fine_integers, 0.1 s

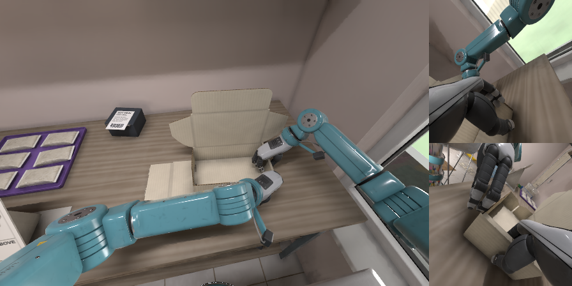R 468 -260 27, 0 0 -100, 11 99 0, 3, tips 14 35 123, 20 52 124, 2 53 124. L 354 -217 70, 15 -24 -96, -51 81 -28, 39, tips 15 -19 125, 21 -74 126, 5 -73 125. Base. Head -11 48. Camera 147 -16 558, 66 -13 -74, -20 -98 0
46842,-26012,2716,1787,31315,1,293,1400,3493,12335,2020,5232,12442,241,5339,12422,35449,-21712,6980,-8462,29137,-4179,3949,1481,-1899,12468,2111,-7408,12581,453,-7289,12528,0,0,0,-1993,8341

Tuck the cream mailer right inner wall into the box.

46635,-25924,2739,1746,31357,-5,0,1873,6897,10638,1930,2641,10952,428,4350,11899,35073,-21523,7477,-8601,29130,-4068,5337,1481,-1199,12468,2111,-8207,12581,253,-8789,12628,-3,-5,-3,-1979,8337
